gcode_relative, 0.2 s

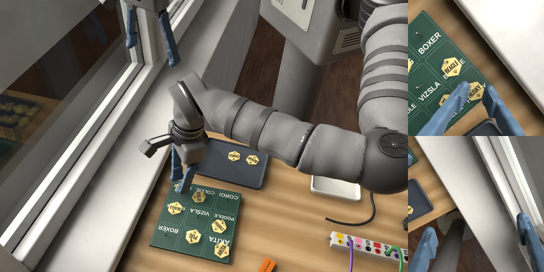R 491 0 1087, 0 0 -100, 54 -84 0, 124. L 523 254 886, 16 1 -99, 4 -100 0, 23. Camera 642 687 1532, -26 -62 -74, -92 39 0

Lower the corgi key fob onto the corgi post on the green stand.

T2 G91 G1 X-2.1 Y-0.1 Z8.7 A0.0 B0.0 C1.0 S22.6
